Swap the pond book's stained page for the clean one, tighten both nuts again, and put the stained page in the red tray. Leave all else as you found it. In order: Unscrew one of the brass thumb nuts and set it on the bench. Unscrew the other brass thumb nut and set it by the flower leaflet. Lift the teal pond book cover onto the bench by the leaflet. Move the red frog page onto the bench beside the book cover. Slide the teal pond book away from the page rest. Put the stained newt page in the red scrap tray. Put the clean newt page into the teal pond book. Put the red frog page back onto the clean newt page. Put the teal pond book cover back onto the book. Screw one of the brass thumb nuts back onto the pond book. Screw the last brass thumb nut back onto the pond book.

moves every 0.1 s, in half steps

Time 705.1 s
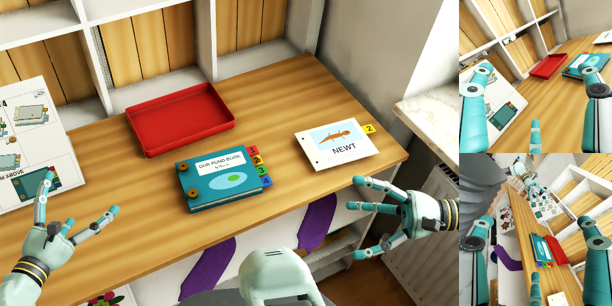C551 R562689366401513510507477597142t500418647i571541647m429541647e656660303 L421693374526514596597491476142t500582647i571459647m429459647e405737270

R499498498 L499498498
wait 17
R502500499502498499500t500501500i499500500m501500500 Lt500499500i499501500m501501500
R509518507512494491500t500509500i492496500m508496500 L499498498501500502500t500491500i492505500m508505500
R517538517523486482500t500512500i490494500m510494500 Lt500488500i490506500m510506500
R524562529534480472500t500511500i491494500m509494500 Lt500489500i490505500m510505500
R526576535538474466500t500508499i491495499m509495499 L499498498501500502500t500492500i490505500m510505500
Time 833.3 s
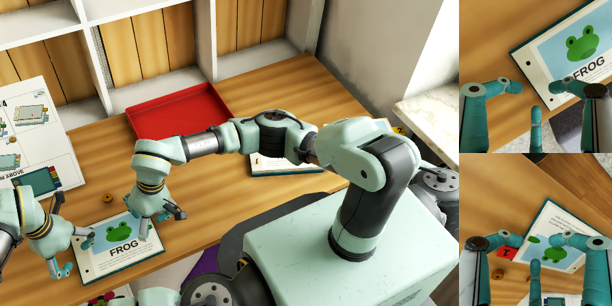C551 R449736387483598492412481457045t500470633i527516632m473515633e526685416 L408736367517598508588481543045t500531633i527485632m473485633e403664294

R502466499 L502464499m500499500
R502476499 L504476499
hold
hold
L502496499
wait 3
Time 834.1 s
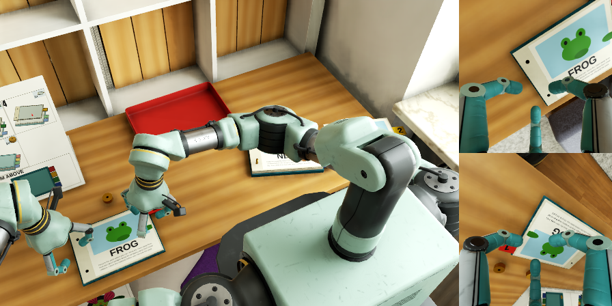C551 R449732387483598492412481457046t500470633i527516632m473515633e525683416 L408733368517598508588481543046t500531633i527485632m473485633e403663293

R504496500
hold
hold
hold
R520488507t500497501i502502503m497502503 L516488507t500503503i504497505m496497505
R537476513t500494507i510506513m490506513 L527478515t500507509i509495513m491494513
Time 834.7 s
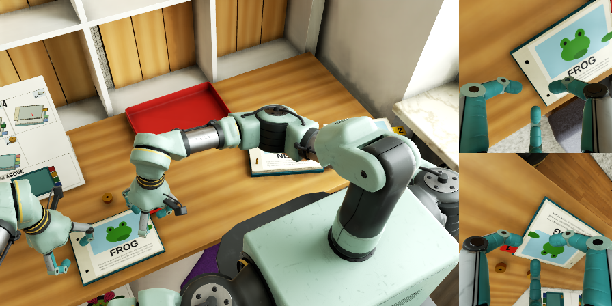C551 R450732388483598492412481457047t500469633i528516633m472516633e526682417 L409733368517598508588481543047t500531633i527484633m472484633e403663294

R559464524t500482513i513508512m486508512 L545466528t500519513i515491512m485491512
R574458531503500501500t500474512i521512510m479512510 L556460534503502501500i514492509m486492509
R590456538505502502500t500473506i523513504m477513503 L568460542505504502500t500512505m491495503
R603460544510504503500t500477501i520511501m480512501 L576464547508504505500
R612464544513506506500i512507500 L585472553512506508500i502499500
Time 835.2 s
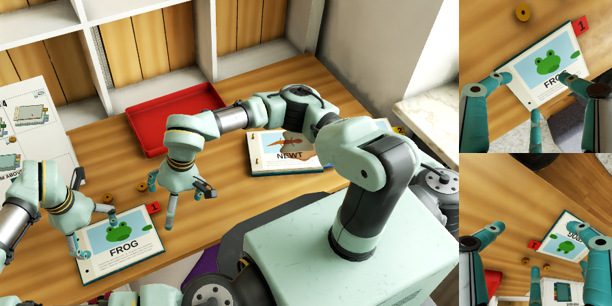C551 R468723396481598496411481458117t500434647i558533647m442533647e539679429 L422725377515598511590482541086t500551647i544474647m456474646e402661300

R617468547516508507500 L590476555514508509500t500501500e498488556
R617470547516508507500 L593480556516510509500t500501500
R617470547517508506500 L593480556516510509500
R615470547517508506500 L593480558516508509500
R617470547517508506500 L593482556516508509500
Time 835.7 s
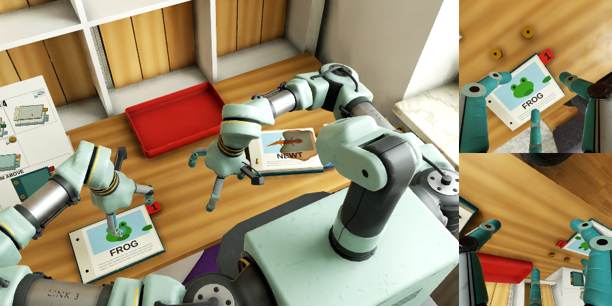C551 R493717407475596510410480461124t500430646i561535647m439535647e561674441 L441721390509597521593484533088t500552646i545474647m455474646e403658314

R615472547515508505500 L593484558516510509500
R617474547515508505500 L593486558514510508500
R617476547512508504500 L593488558511510506500
R618478549510508503500 L592488559508508505500
R618482549507508502500 L592490559506508504500e537492606
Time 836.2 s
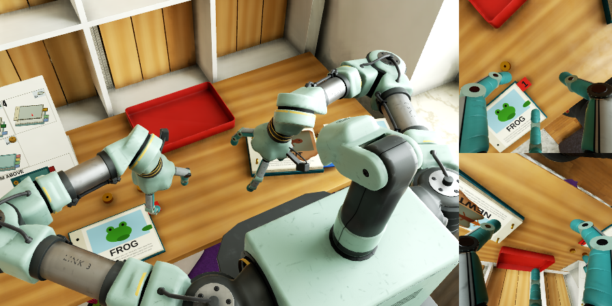C551 R518712418472594520409480464124t500430646i561535647m439535647e587669446 L461718403506595529596487525088t500552646i545474647m455474646e407657335

R618488549504508500500 L592492559503508503500e547490608
R618492549501508497500 L592496559501510502500e552494606
R617496551497508497500 L592498559498510501500e557496602
R617496551494508496500 L592500559495510498500
R616500549492508495500 L592502559492508497500
